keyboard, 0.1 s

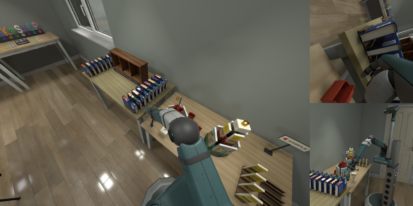R -22 774 513, 28 90 33, -76 0 65, 47, tips 15 4 125, 15 90 125, 6 43 74. Base. Head 55 50. Camera 873, 0 77 64, 100 0 0

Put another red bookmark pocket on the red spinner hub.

> d1 f1 w1
